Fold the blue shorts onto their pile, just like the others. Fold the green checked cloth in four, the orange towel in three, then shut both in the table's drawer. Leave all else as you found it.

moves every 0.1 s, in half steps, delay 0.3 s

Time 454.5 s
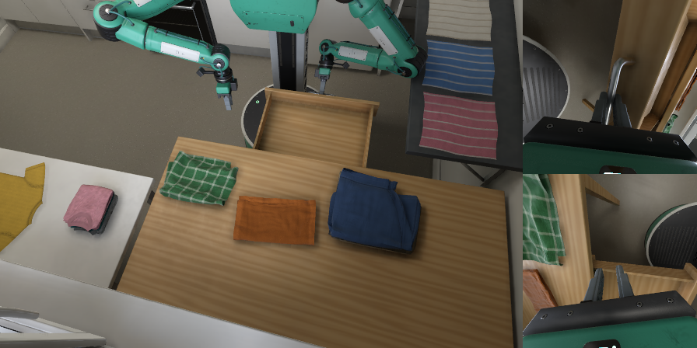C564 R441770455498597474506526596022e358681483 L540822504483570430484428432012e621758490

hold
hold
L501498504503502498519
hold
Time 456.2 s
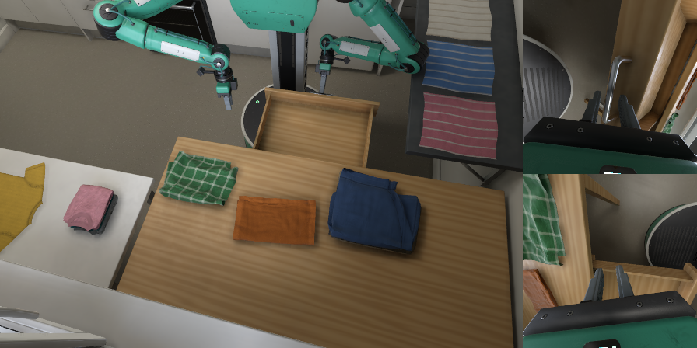C564 R441769455498597474506526596022e358681483 L541818508484571431483429431031e624757495

hold
hold
hold
R500492503e500492500 L500492500e498494497
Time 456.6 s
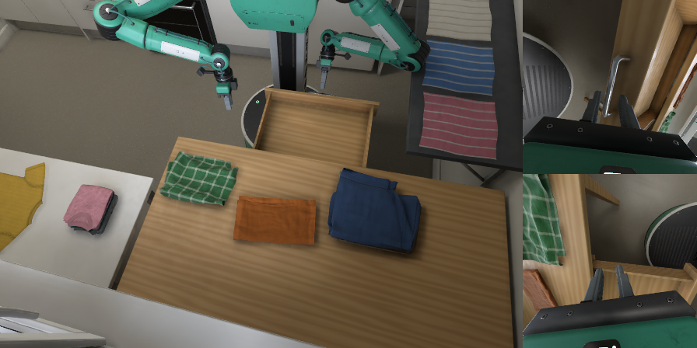C564 R441769455498597474506526596022e358681483 L541815510484571431484429431031e624756496

R500478503e500480500 L498480501e498480497
R501462502e500466500 L500464503e499464498
R501452502e500456500 L500454503e501456502
R500444503e500448503 L501444502e503452500
R500448503e498450501 L501448502e502454499
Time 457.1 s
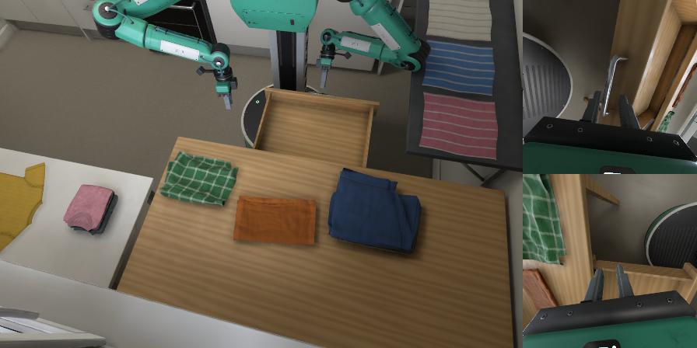C564 R441768455498597474506526596022e357679483 L541813510484571431484429431031e624755496

R498454501e500456500 L501454502e502456499
R500458500e500460500 L498458501e500458500
R500458500e500460500 L498458501e500458500
R500456503e500458500 L498456501e499458498
